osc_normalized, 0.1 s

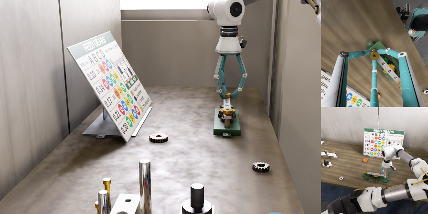R 203 -530 967, 0 1 -100, 41 91 1, 22, tips 0 -17 199, 15 8 199, -16 9 199. Base. Camera 1200 429 1324, -57 -77 -28, -80 60 -1

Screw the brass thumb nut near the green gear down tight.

[0.000, 0.000, 0.000, -0.006, 0.001, -0.076, 0.92, 0.000, 0.000, 0.000, 0.000, 0.000, 0.000, 0.000, 0.000, 0.000, 0.000, 0.000, 0.000]
